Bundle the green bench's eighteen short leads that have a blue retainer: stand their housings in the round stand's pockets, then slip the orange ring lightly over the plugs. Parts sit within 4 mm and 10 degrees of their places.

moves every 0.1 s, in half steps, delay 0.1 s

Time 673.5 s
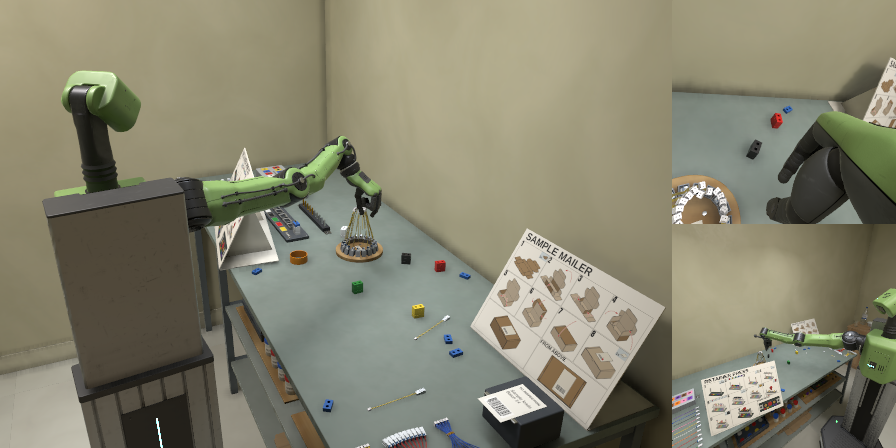C524 R526685689496600507593506464010t515529624i515564626m507544574r490540566e470642629

R493486573525476472500
R488490564522478477500
R487506546516484485500
R491520526508490491500
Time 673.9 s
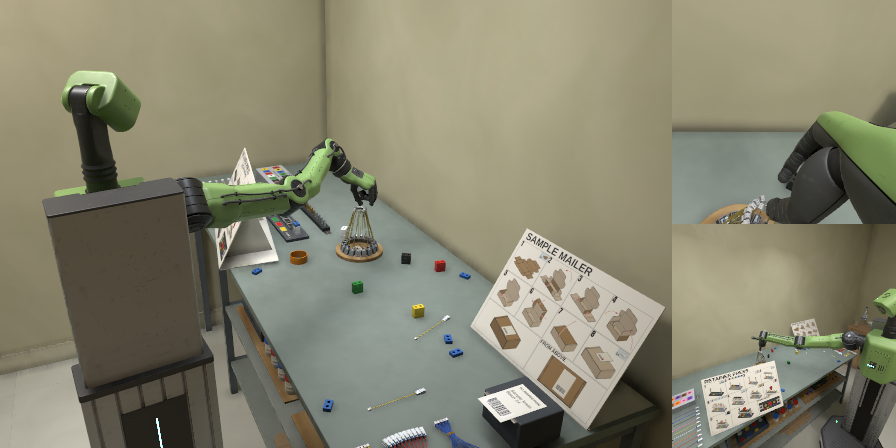C524 R525683703512597523598493479010t515529624i515564626m507544574r490540566e469648628

R497524511
R499520504502498499500
R500518500
R500516500
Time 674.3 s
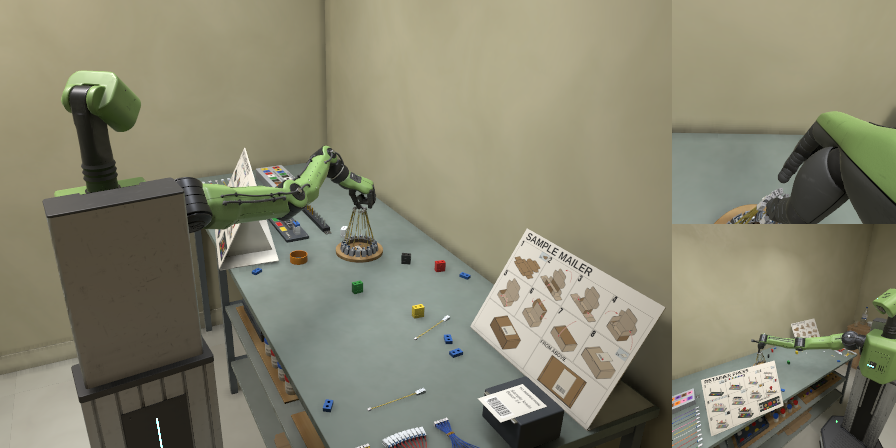C524 R524687706514596526598491482010t515529624i515564626m507544574r490540566e468650627

R499510498
hold
hold
hold
Rt500505500i501495500
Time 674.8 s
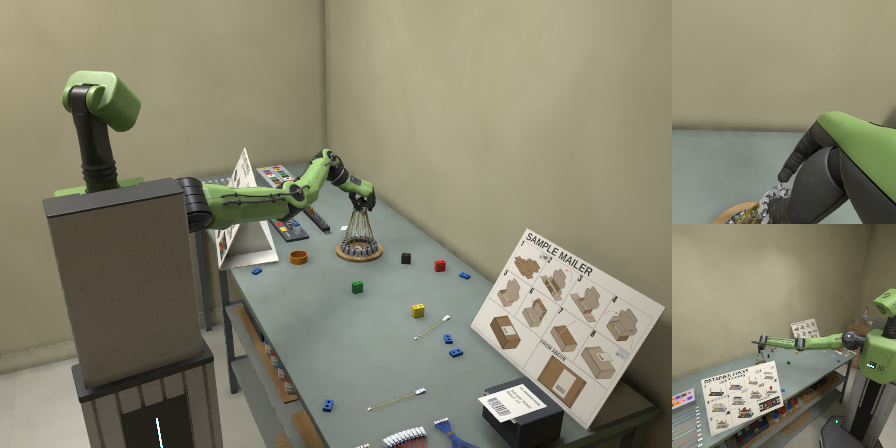C524 R524689706514596526598491482010t515529624i515564626m507544574r490540566e468651627

R502500499
R504500499t500503500i500497500
Rt500503499i500496499m500500499r500500499
Rt500502500i500499500m500500501r500500501
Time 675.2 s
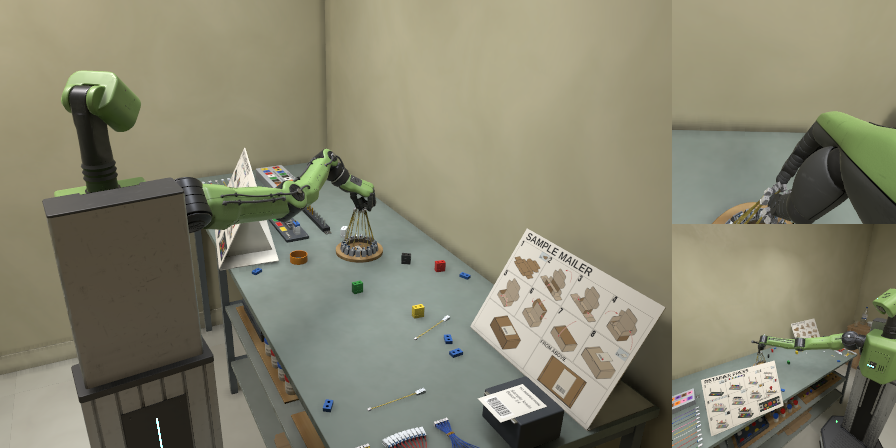C524 R525689706514596526598491482004t515533624i516560626m507544574r490540566e468651627

Rt500502499i500496499m500500499r500500499
Rm500500498r500500498
Rt499500500i500501500m499500500r500500501
Rt500500501r500500501
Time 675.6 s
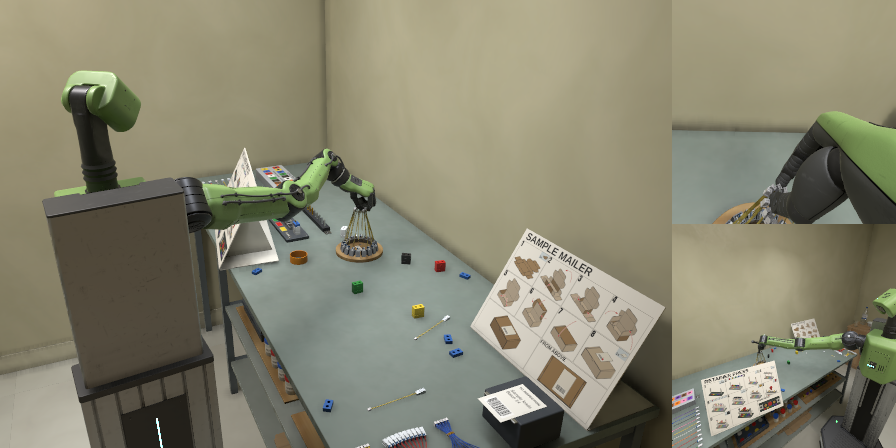C524 R525689706514596526598491482000t515535624i516556625m507544572r490540564e468651627

Rt500499500i500501500
Rt500495500i499506500
Rt500495500
hold
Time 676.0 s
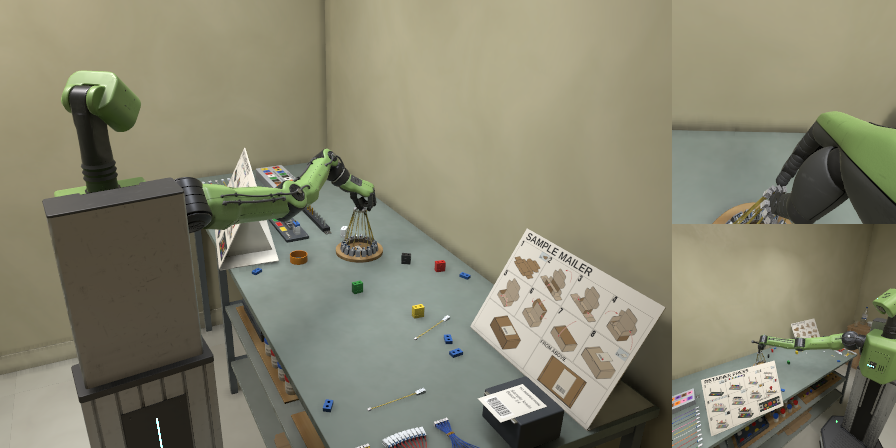C524 R525689706514596526598491482004t515533624i516560625m506544574r490540566e468651627

hold
hold
R500494500
R500488500
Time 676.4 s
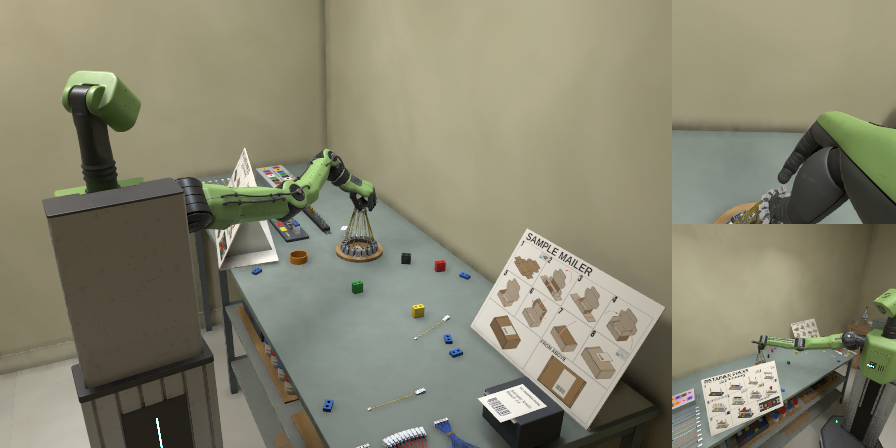C524 R525689706514596526598491482009t515530624i515563625m506544574r490540566e468651627

R499484498
R499484498
R501476496500502500500
R501472491499504502500
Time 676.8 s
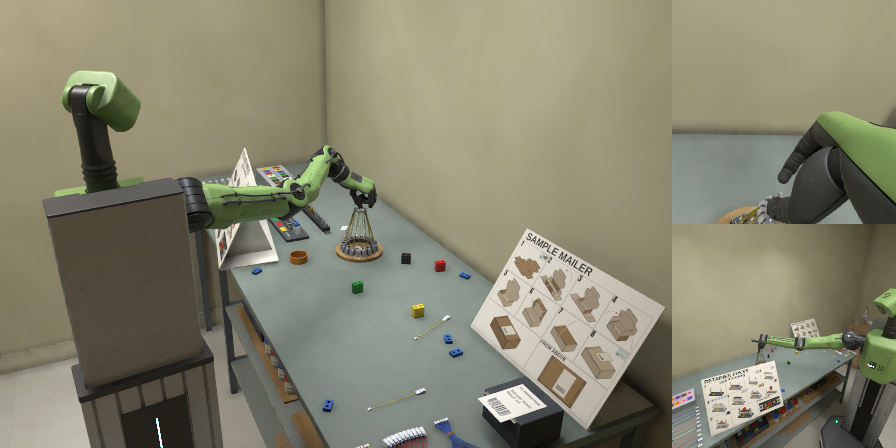C524 R525686706514596526598491482009t515530624i515563625m506544574r490540566e468650627

R508482470491512511500
R513496446483520520500
R509508428477524526500
R501512422473524529500
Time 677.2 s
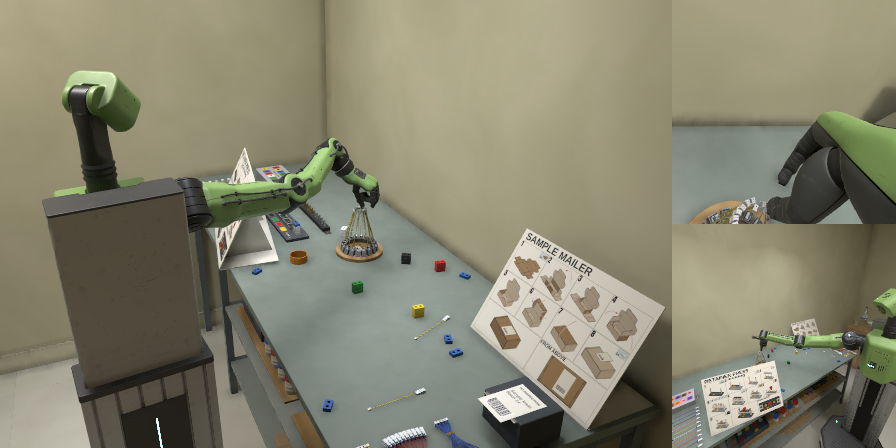C524 R527683699508598519597497474009t515530624i515563625m506544574r490540566e469646628

R494510431477520528500
R492508446482516524500
R493504469490508514500
hold
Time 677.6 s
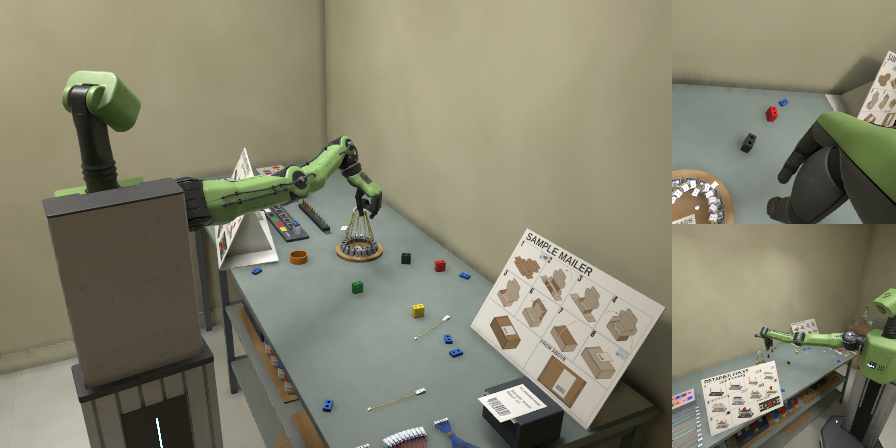C524 R525686684489599502590511459009t515530624i515563625m506544574r490540566e470640629

hold
R500500500500500500500
hold
R500498500501502498500t500497500i500503500
R504496507505506490500
R507494517513510479500t500498500
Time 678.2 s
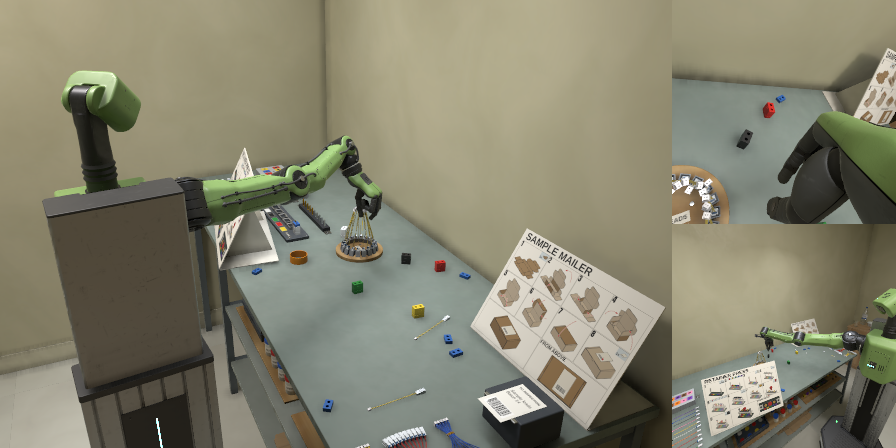C524 R525686683489599501590511458009t515530624i515563625m506544574r490540566e470640629

R511490528520514471500
R508488533527518465500
R501488537533518463500
R493490540536516462500
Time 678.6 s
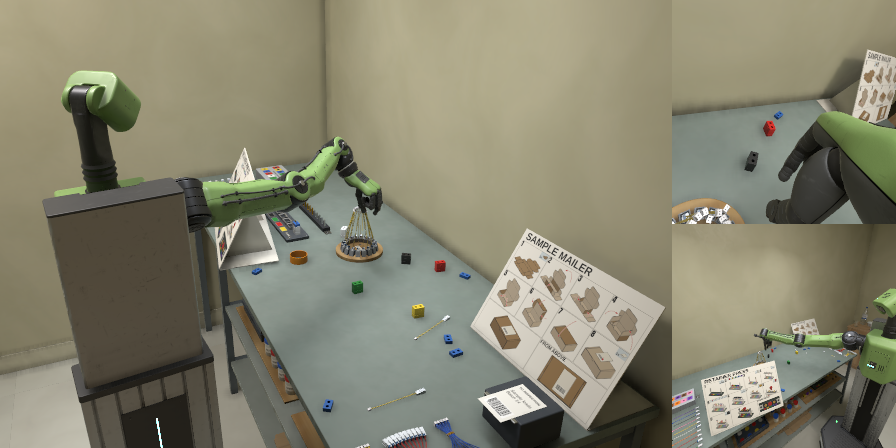C524 R528684689509599515586500450012t515528624i516566625m506544574r490540566e470645627

R485494540539512465500
R478500536541508469500
R477514526533504479500
R482526516522502489500
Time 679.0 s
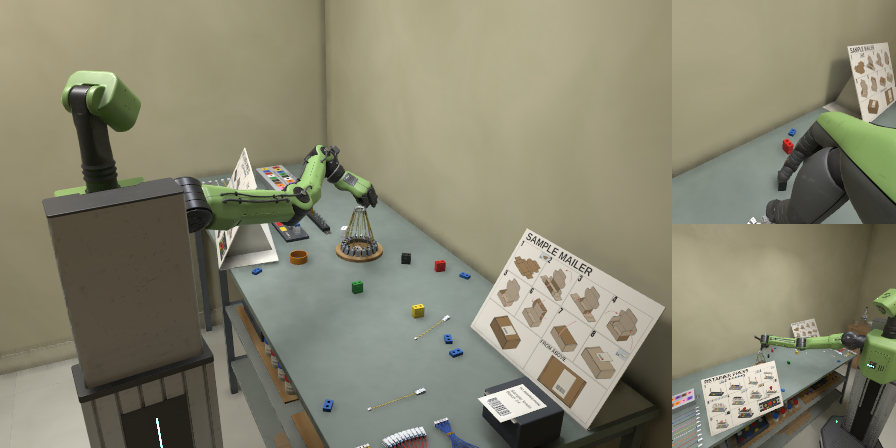C524 R526682698536585539580494441012t515528624i516566625m506544574r490540566e472654623

R490528509511500495500
R497522503
R500518500
R500516500
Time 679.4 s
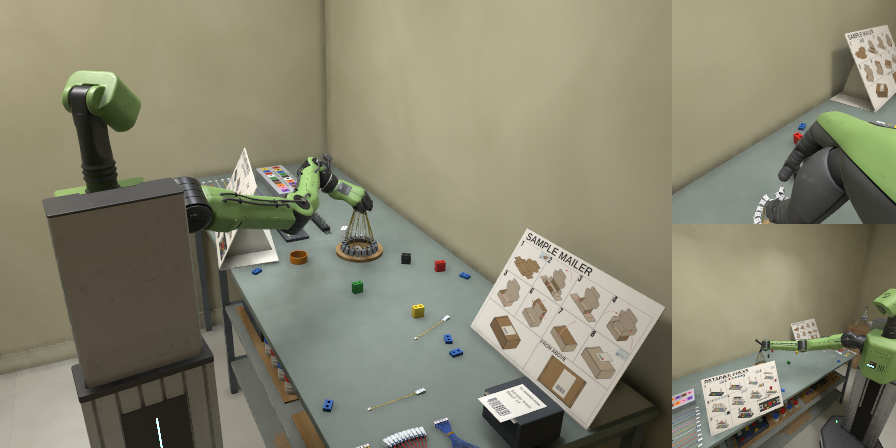C524 R524687701540578547580495440012t515528624i516566625m506544574r490540566e472658620

R500510500
R500504500498500501500
hold
R498500501500500500500
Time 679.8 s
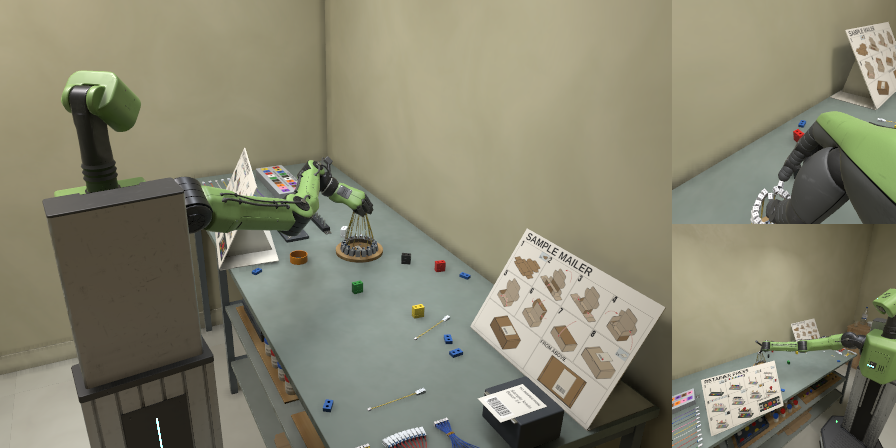C524 R524689701540579547580495440012t515528624i516566625m506544574r490540566e472659620

hold
Rt500505500i499497500
Ri500497500
Rt500505500i500496500
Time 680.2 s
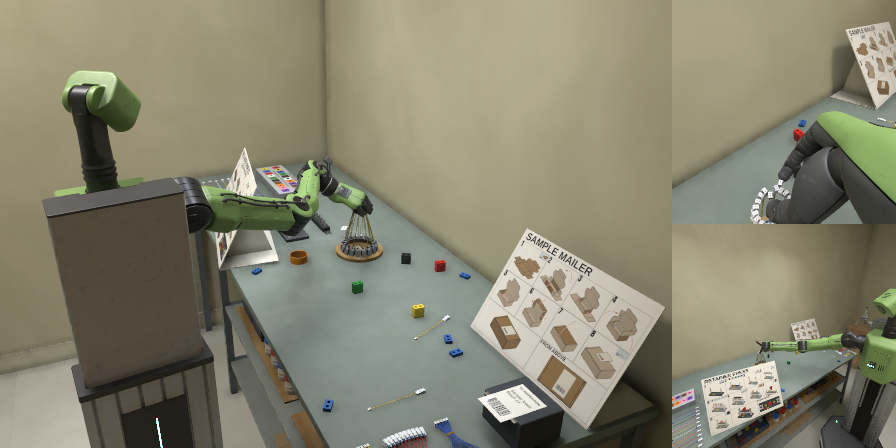C524 R524690701540579547580496440012t515528624i516566625m506544574r490540566e472659620

Rt500504500i500496500
R498500501t500504500i500496500
Ri500496500
Rt500502499
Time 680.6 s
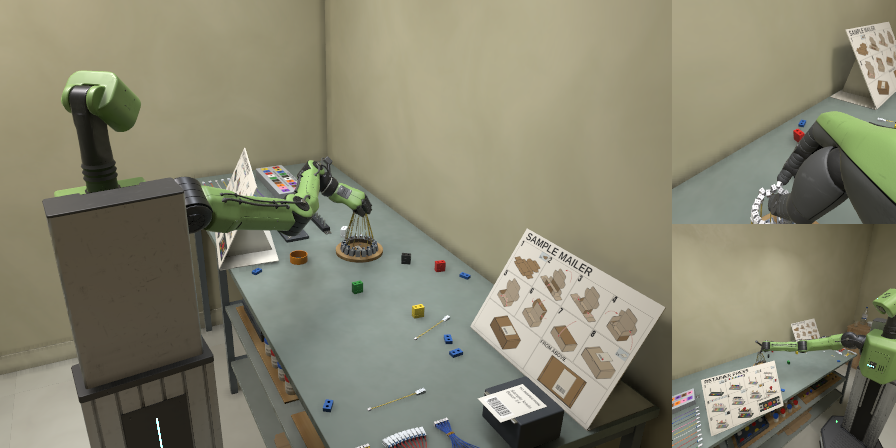C524 R524690701540579547580496440004t515534624i515561625m506544574r490540566e472659620

R500500500500500500500t500502499i500498499m500500498r500500498
Rt500501500i500499500m501500500r500500499
R498500499t500502500i500498500m500500499r500500499
R495500497i500499500m500499499r500500499
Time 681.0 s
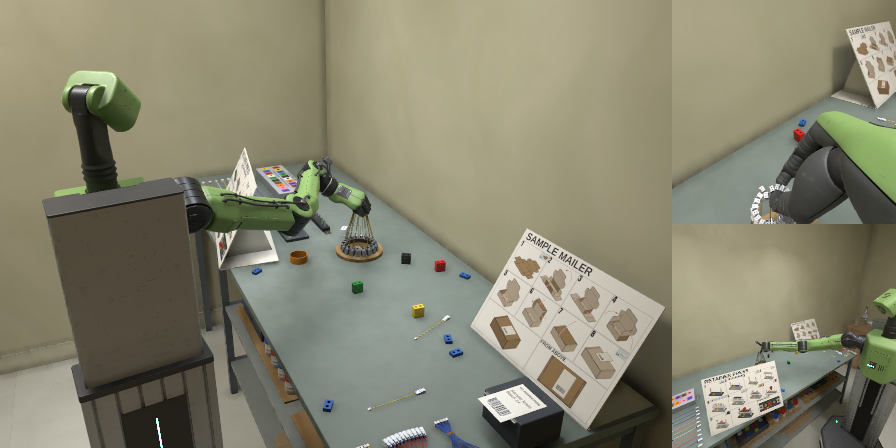C524 R524690701540579547580496440000t515537624i516558625m506544573r490540565e472659620

R494500495498502501500m500500498r500500498
R494498495i500498499m500500498
R494498495t500502500
R495498497500502500500m500500499
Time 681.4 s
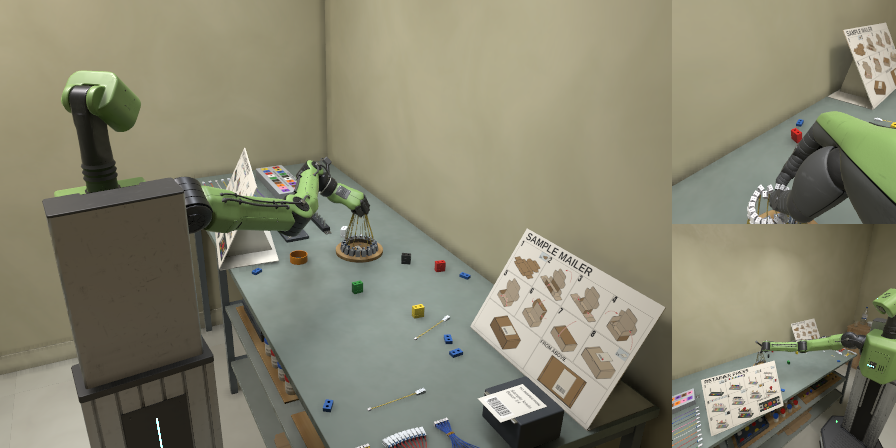C524 R523690700540579546579495439000t515537624i516557625m506544572r490540563e472659620

R497500497i500499500
hold
Rt500502499i500498500
R500498500
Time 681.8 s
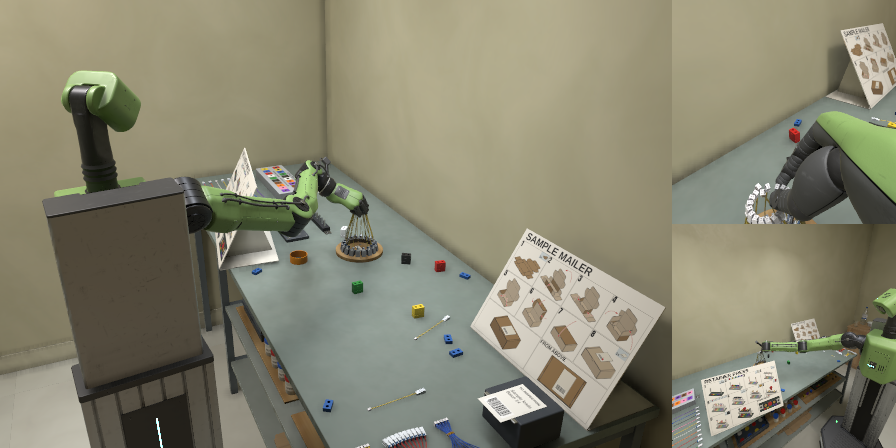C524 R522690700540579546579495439000t515538624i516557625m506544571r490540563e472659620

Rt500501500i500499500
hold
Rt500499501i500501500
Rt500498500i500502500
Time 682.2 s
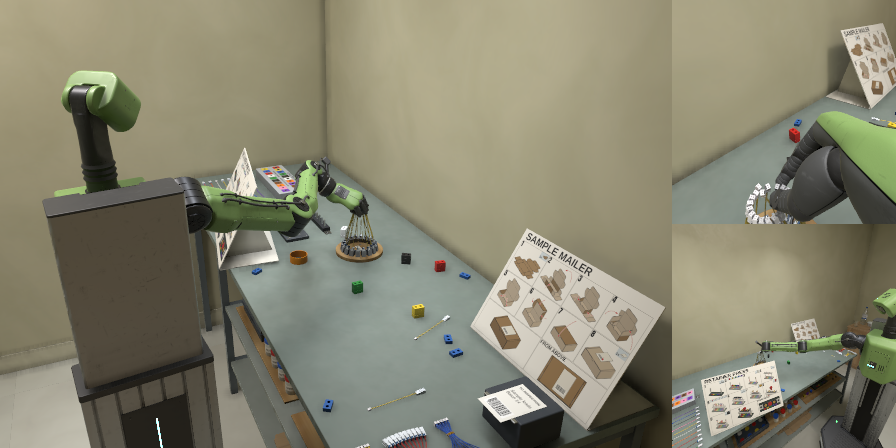C524 R522690700540579546579495439000t515537624i516557626m506544571r490540563e472659620

Rt500496500i499504500
Rt500495500i499505500
Rt500494500m500500502r500500501
Ri500503500r500500502
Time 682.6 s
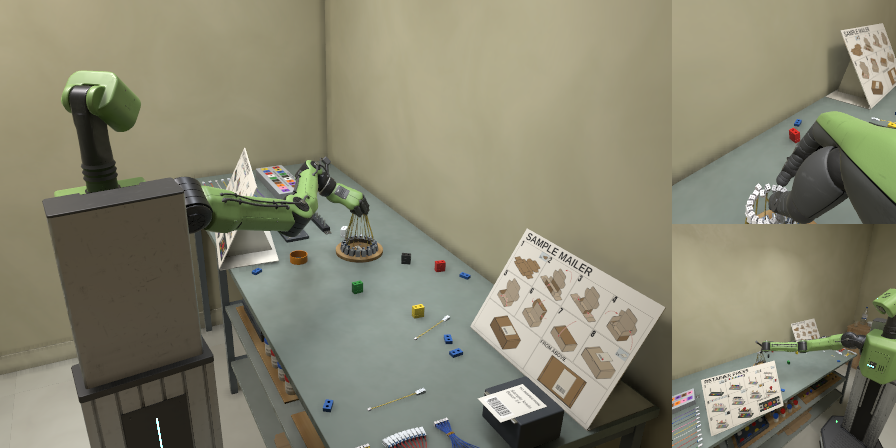C524 R522690700540579546579495439003t515534625i516560626m506544571r490540563e472659620

Ri500502500m500500502r500500503
Rm500500502
hold
hold
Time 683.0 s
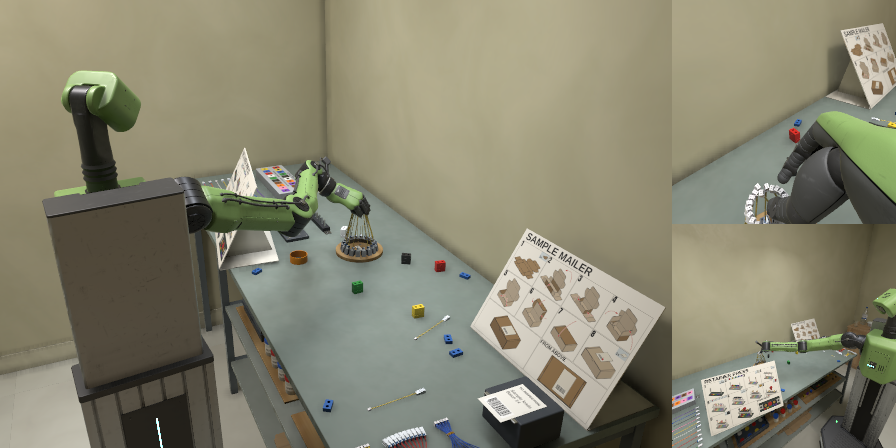C524 R522690700540579546579495439009t515530625i515563625m506544574r490540566e472659620

hold
R499494498
R498488499
R498484501
R500482500500500500500
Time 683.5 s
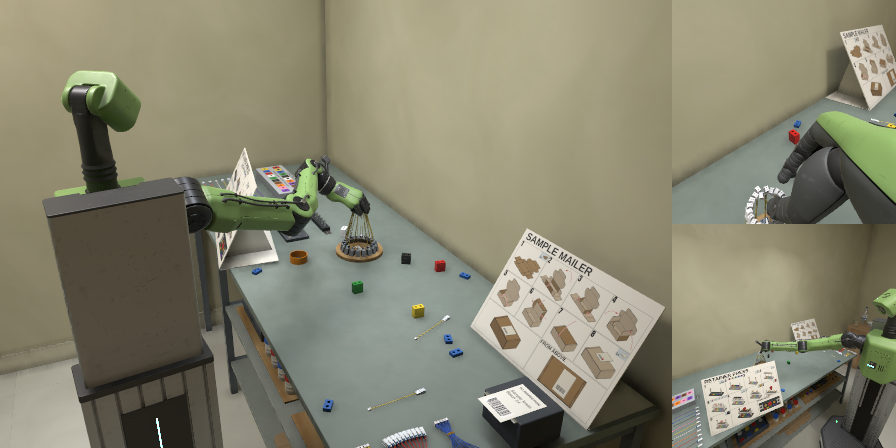C524 R522688700541579546579495438009t515530625i515563625m506544574r490540566e472659620

R503472497498500501500
R508466493491500505500
R520474483477498515500
R531488472464494526500
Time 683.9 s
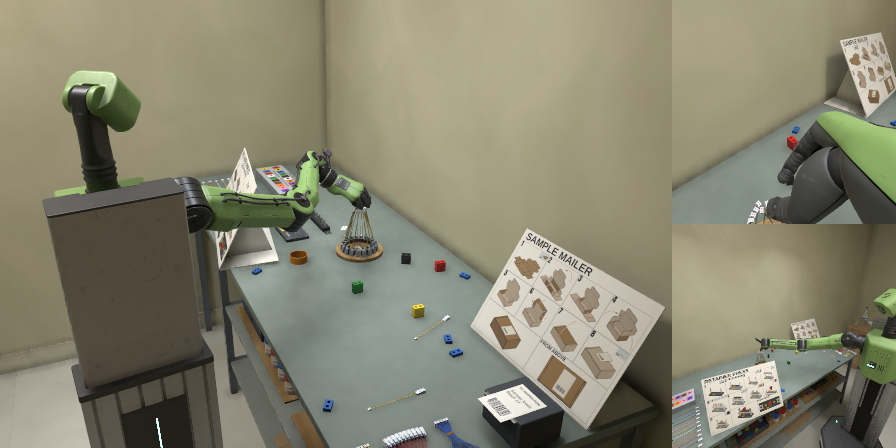C524 R523682699538582542579494439009t515530625i515563625m506544574r490540566e472656621

R527500465460490533500
R517506461461486537500
R507508460464482538500
R498510461468480539500
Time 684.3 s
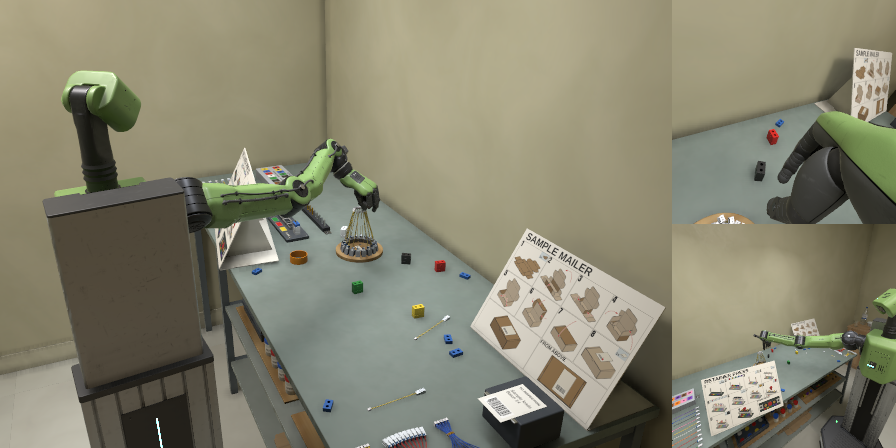C524 R527683691517596521584497445009t515530625i515563625m506544574r490540566e471648626

R494510466475482535500
R492510475483484526500
R494506487490490516500
hold
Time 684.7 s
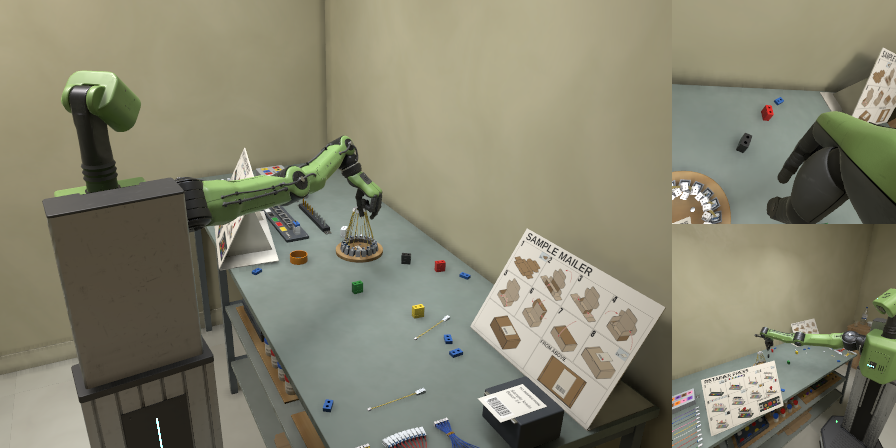C524 R526685684491600503590510457009t515530625i515563625m506544574r490540566e470641628

hold
hold
R503496518505498490500t500499500i500501500
R505492536513492479500
R502488556519488473500
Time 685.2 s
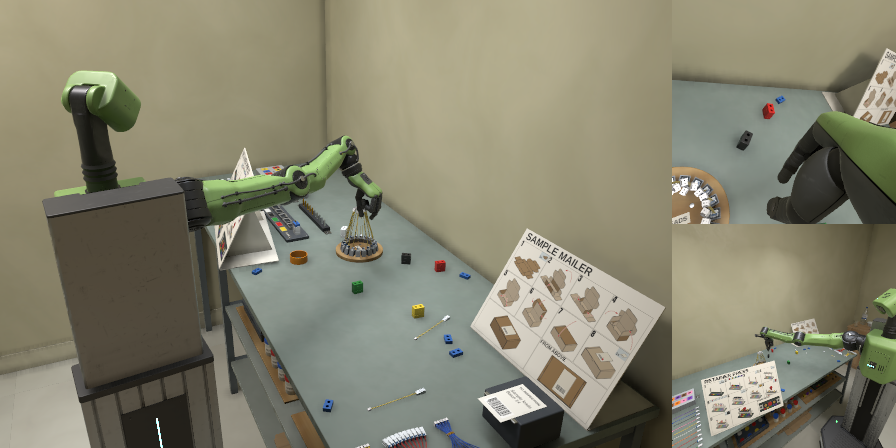C524 R526685684491600503591510459009t515530625i515563625m506544574r490540566e470641629

R500486567524484470500
R492486569526482469500
R484492563523482474500
R484508545516486485500
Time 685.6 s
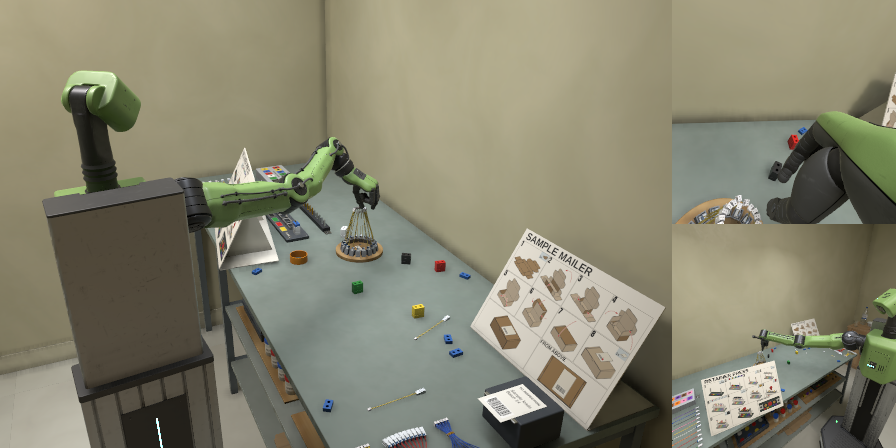C524 R526683698510598519595496470010t515529624i516564625m506544574r490540566e470647627

R491522524510492491500
R497524511
R501520502
R500518500
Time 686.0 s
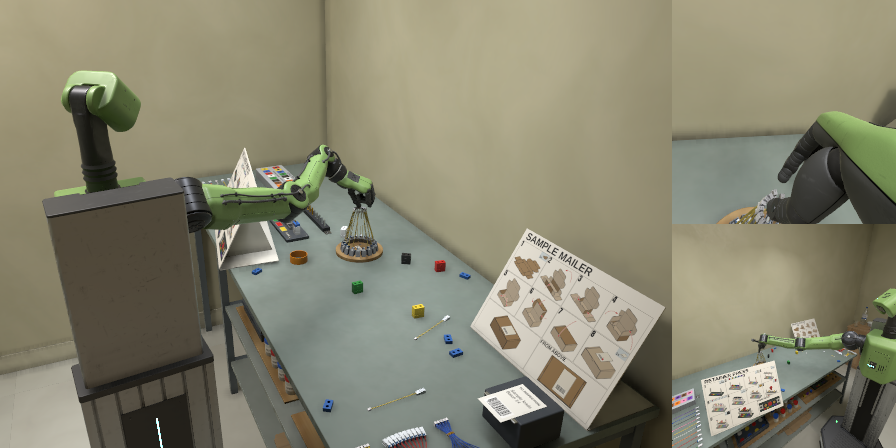C524 R524685704517595528596490476010t515529624i516564625m506544574r490540566e469652626

R500516500498498501500
hold
R500502500500500500500
hold
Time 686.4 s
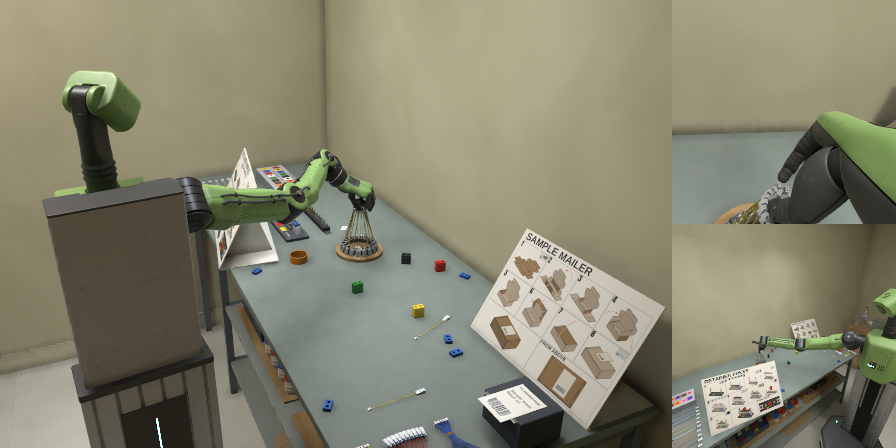C524 R524689705517595527597490477010t515529624i516564625m506544574r490540566e468652626

hold
Rt500505500i500496500
Rt500506500i500495500
R501500498i500495500
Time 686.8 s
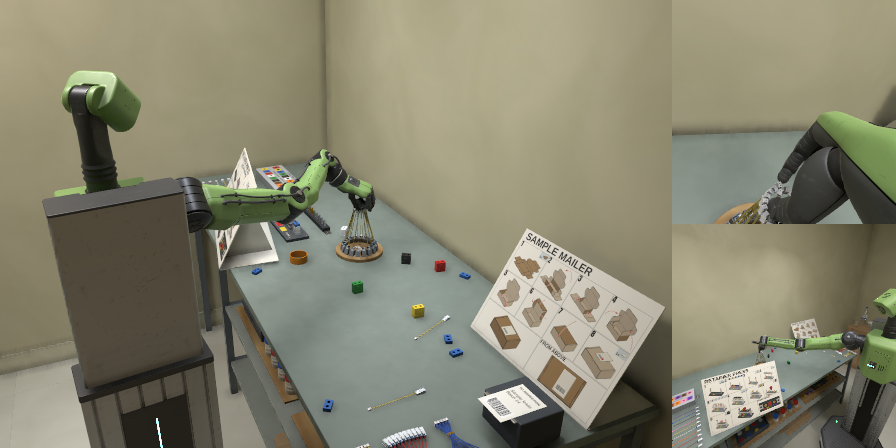C524 R524689705517595527597490476007t515531625i516562626m506544574r490540566e468652626

R502500499t500502499i500498499
R502500501494492500500t500503499i500497499m500500498r500500499
R501500504490484501500t500502499m500499500r499500500
R500498506488480502500t500502500i500498500m500499499r500500499
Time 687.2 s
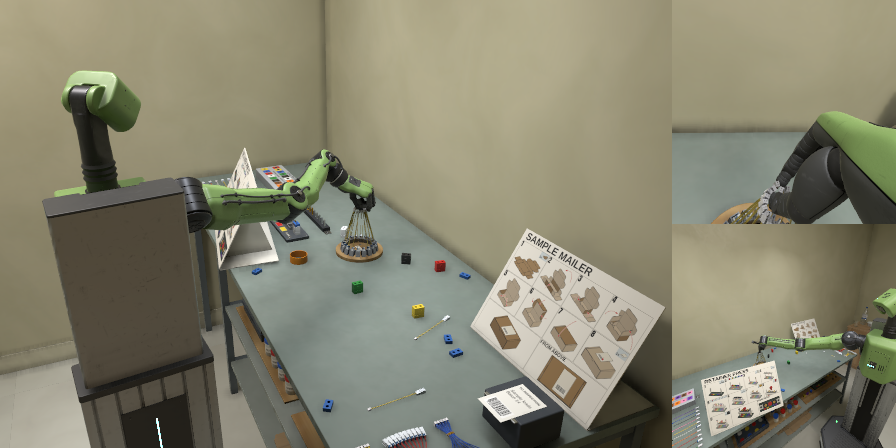C524 R525689705516595526597490479001t515535624i516558625m506544574r490540566e468652626

R500498506485478500500m500500498r500500498
R500498506485478500500
R498498507487478500500m500500498r500500498
R498500507487480500500t500502500i500498500
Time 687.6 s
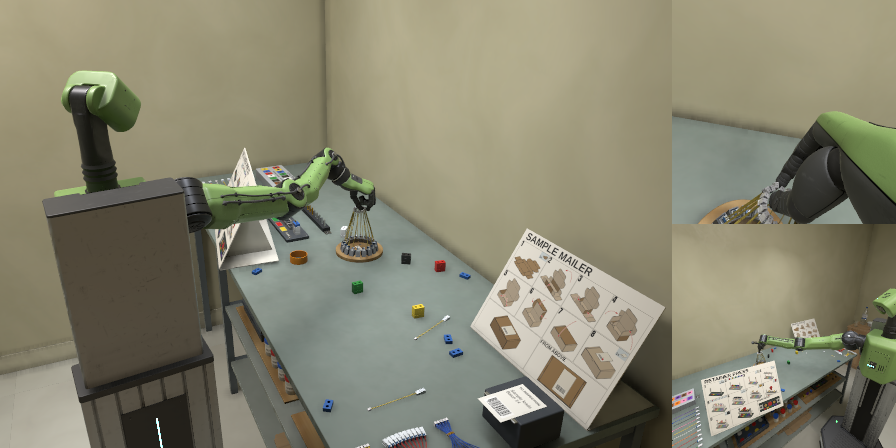C524 R525689706511598518599489497000t515536624i516557625m506544572r490540564e468650628

R498500507487480500500m500500499
R497500505487478500500
R498498507489480499500t500502499i500497499
R499498502494488500500i500498499
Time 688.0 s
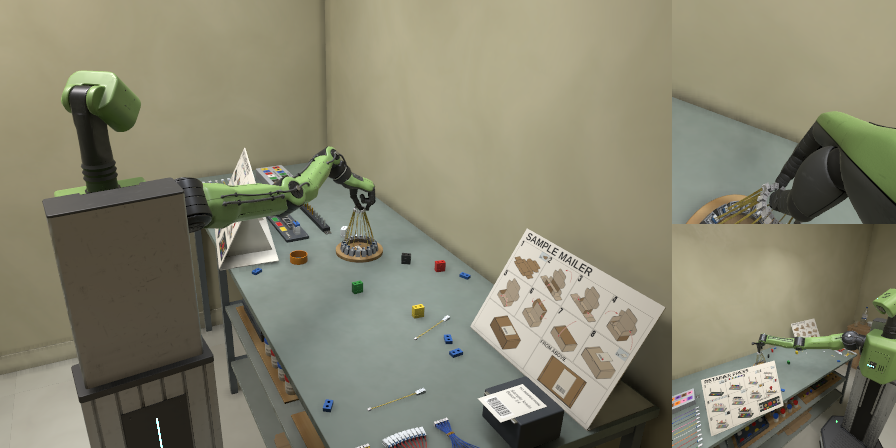C524 R524689707510599510598489514000t515537624i516556625m506544571r490540563e467649629

Rt500499500i500501500
Rt500500501i500501500m500500501r500500501
R500500500t500498501i500503501m500500502r500500503
Rt500494501i499507501
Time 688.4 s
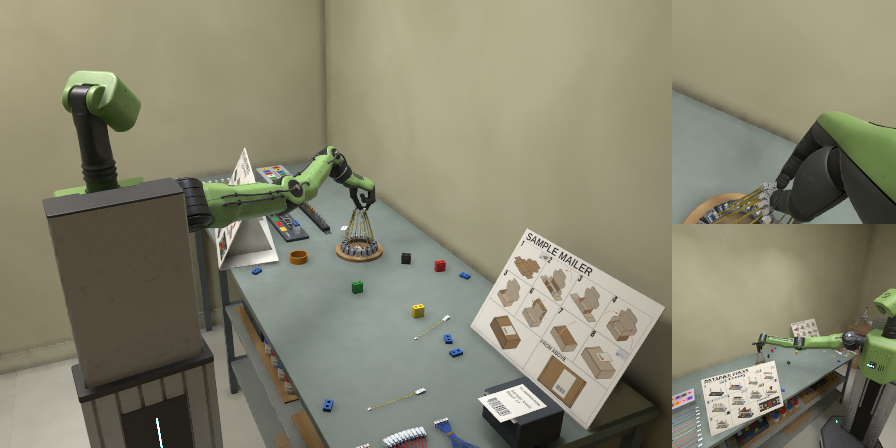C524 R524689707509599508598489517000t515538624i516555625m506544571r490540563e467648629

Rt500492500i499508501m500500502
Ri499506500m500500502
hold
Rt500499500
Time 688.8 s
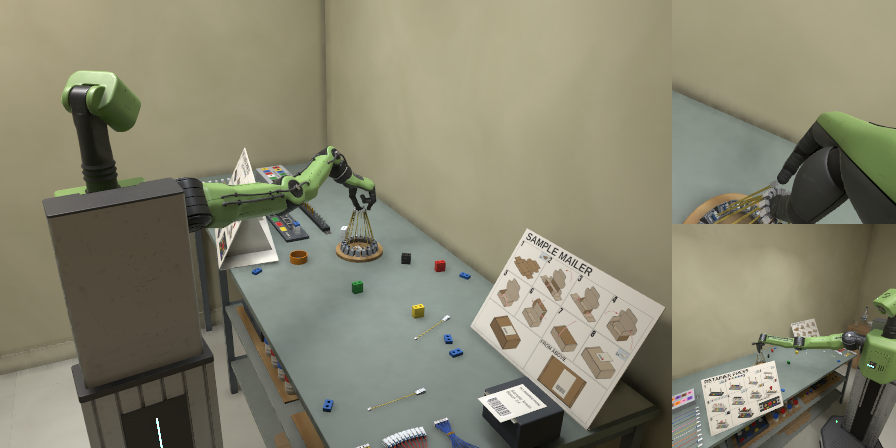C524 R524689707509599509598489517008t515530624i515563625m506544574r490540566e467648629

hold
hold
hold
R500498500
R500494500
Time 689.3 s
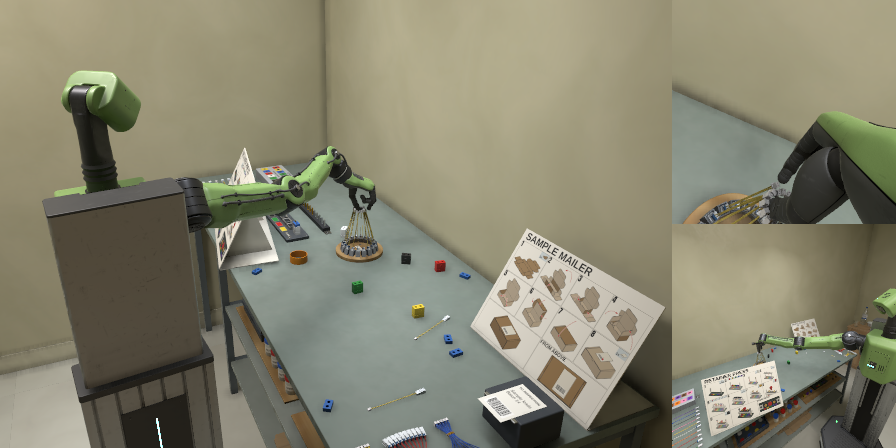C524 R524689707509599509598489517009t515530624i515563625m506544574r490540566e467648629

R500488500
R500486500
R499484498
R499478498
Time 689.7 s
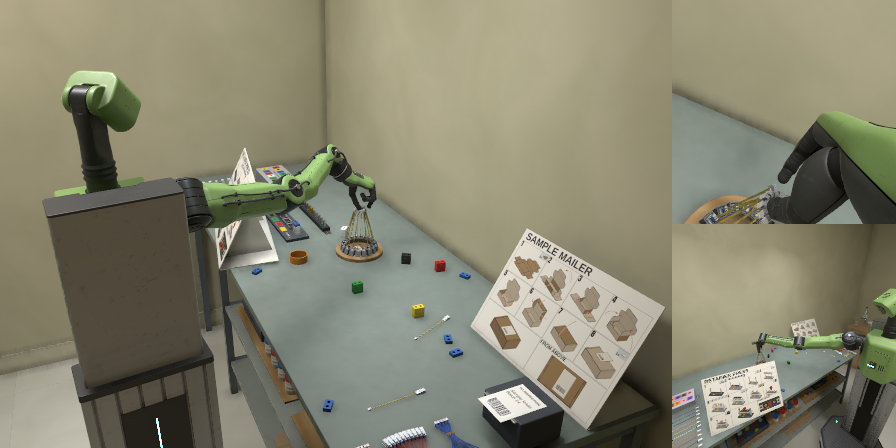C524 R524687707509599509598489517009t515530625i515563625m506544574r490540566e467647629

R500472494501504502500
R503480476499518509500
R507496454496534516500
R511506440495542518500
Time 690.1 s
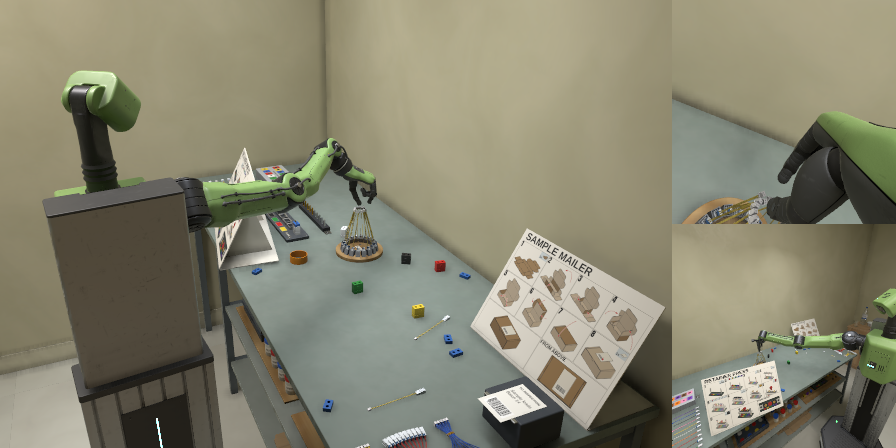C524 R524683706508599509598491515009t515530625i515563625m506544574r490540566e468646629

R510510436493546519500
R505510434493548517500
R500508437492546515500
R496504447493538512500
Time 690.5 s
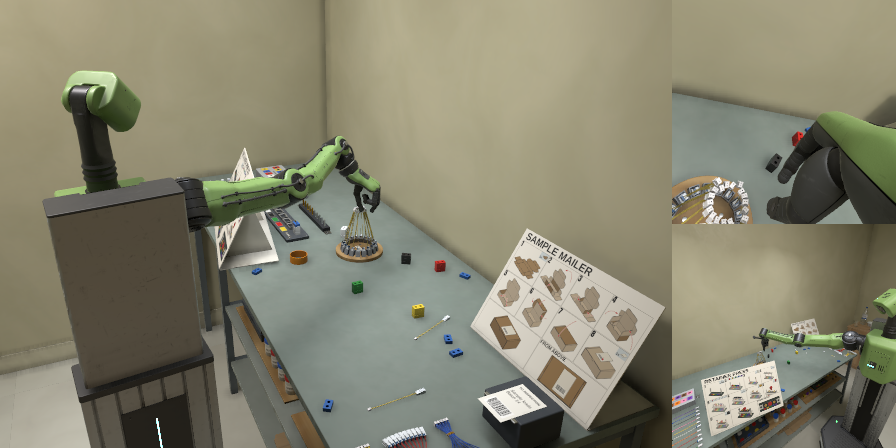C524 R526685692496600504598505479009t515530625i515563625m506544574r490540566e469642629

R496502459495528510500
R497500476495516506500
hold
hold
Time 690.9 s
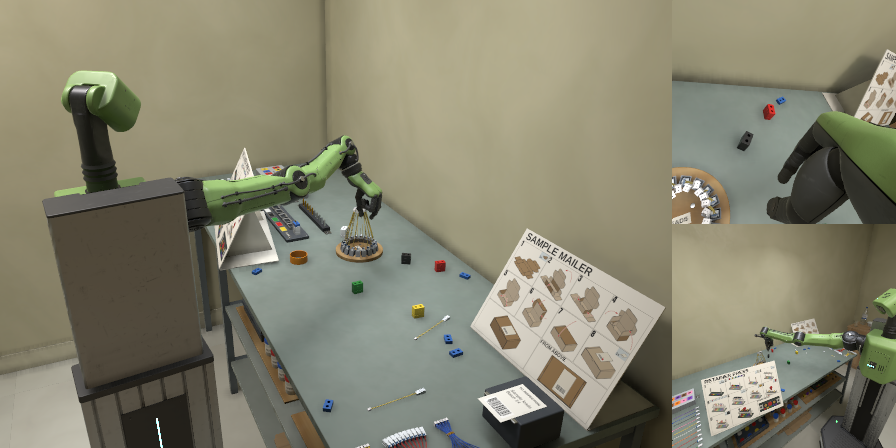C524 R525685683489599501590511458009t515530625i515563625m506544574r490540566e470640629

hold
R499500511500488500500t500498500i500502500
R499500523501474498500
R498498536501462496500
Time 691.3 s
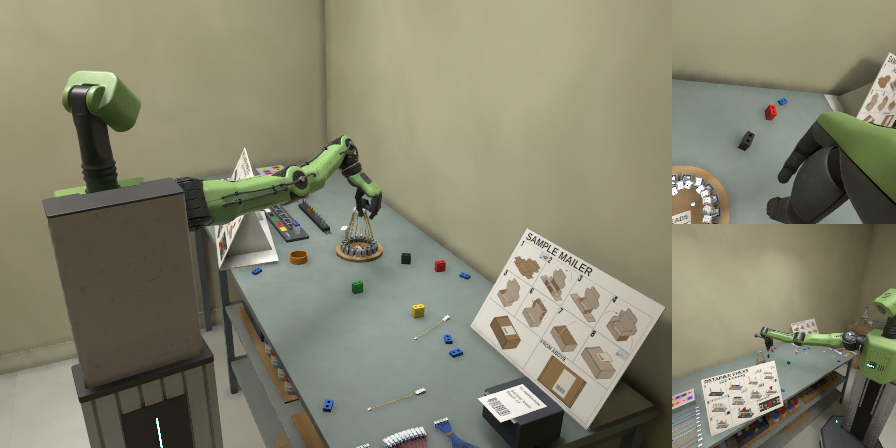C524 R525685684489599501592510463010t515529625i515564625m506544574r490540566e470640629

R497498545500454494500
R496496547500450492500
R494494550499448490500
R494492550498448488500
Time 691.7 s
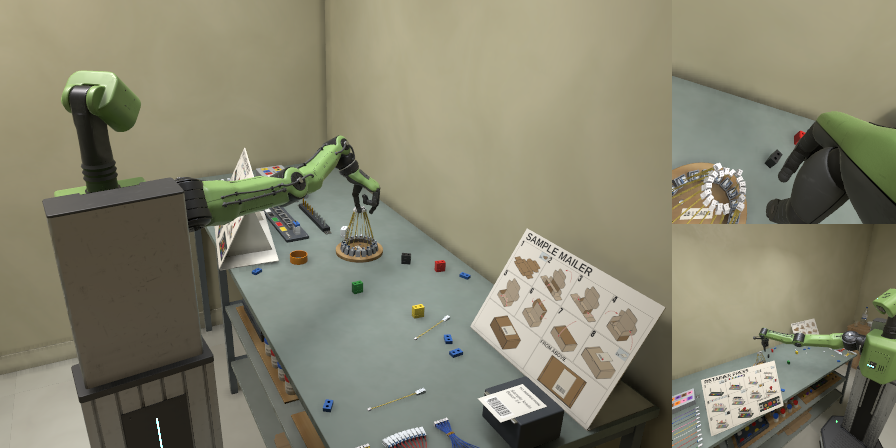C524 R525685694494600497600505496012t515528625i515565625m506544574r490540566e469642629

R492490550498450486500
R492488549497450484500
R493490546497452484500
R494504535496464487500
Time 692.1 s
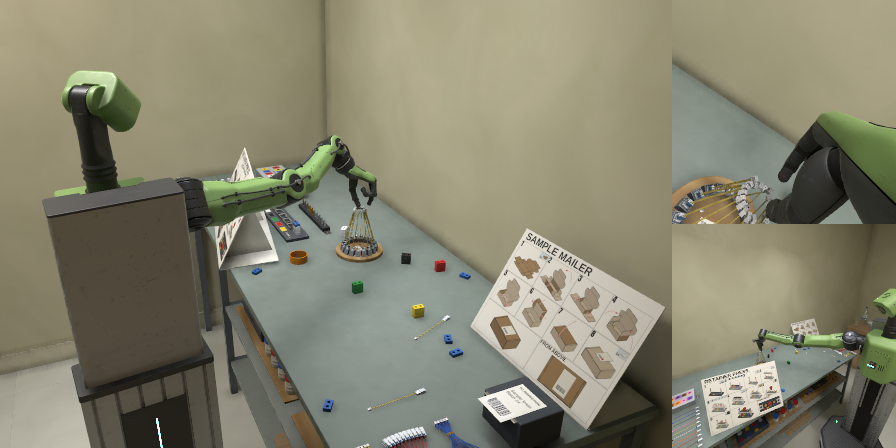C524 R524683703505600495596497529012t515528625i515565625m506544574r490540566e467643630

R494518523497478490500
R497524511
R501522504499498498500
R500518500
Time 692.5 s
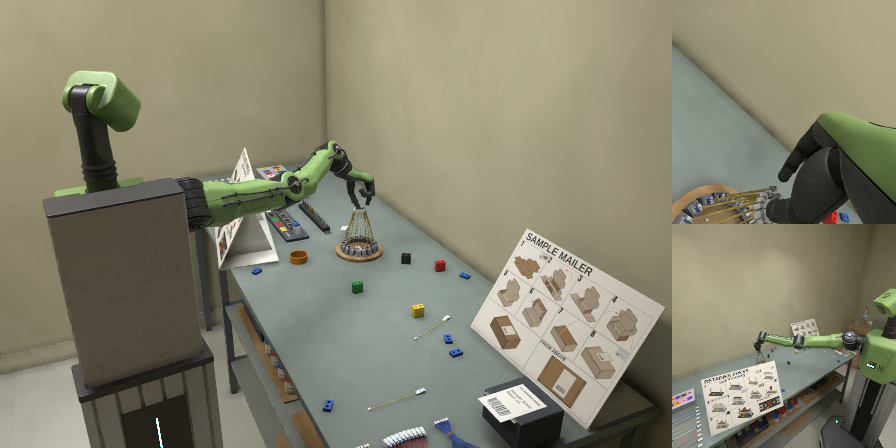C524 R523686708513599494588491546012t515528625i515565625m506544574r490540566e466645631

R500516500500500500500
R500510500
hold
hold
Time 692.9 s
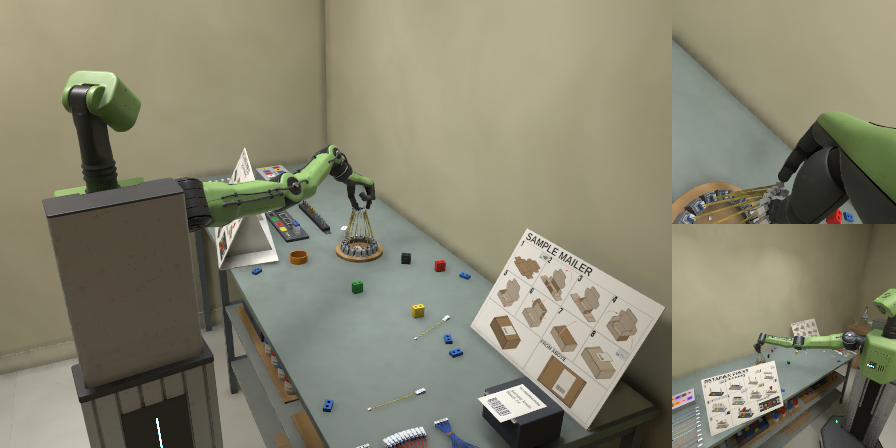C524 R523689708513599494588491547012t515528625i515565625m506544574r490540566e465646631

Rt500505500i500496500
R500500500t500506500
Rt500506500i500496500
R502500499t500501500i500499500
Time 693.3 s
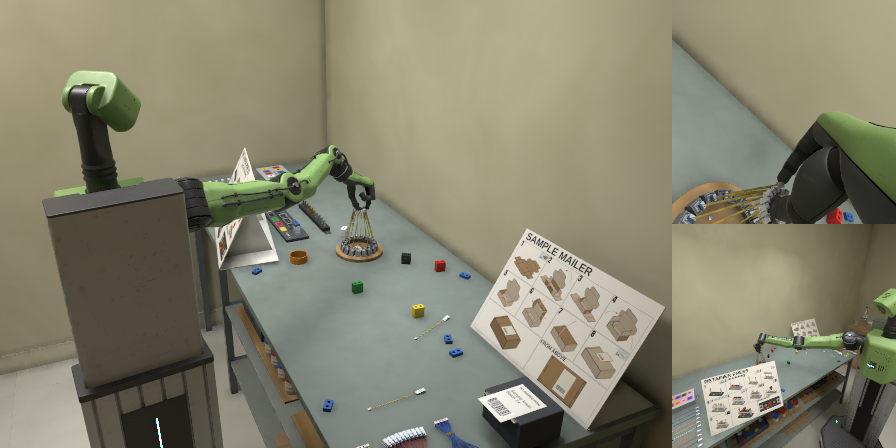C524 R523689708513599494588491547006t515532625i516562625m506544574r490540566e465646631

Rt500503499i500497499m500500499r500500499
R501500502499496498500t500502500i500497500m500499500r500500501
R497500503490482488500t500503499i500498499m500500499r500500499
R493500504480468481500i500499500m500500498r500500499
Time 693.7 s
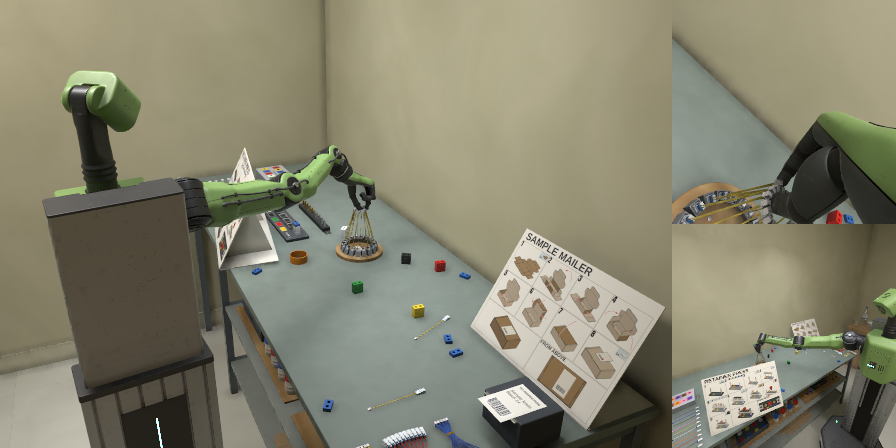C524 R524689708515599494587490549001t515535624i516559625m507544574r490540566e465646631

R491502505474460477500t500499500i500501500m500500501r501500500
R492502507473460475500t500501500i500499500m500499500r500500499
R489502505473460475500m500500499
R490502503474462477500m500500497r500500498
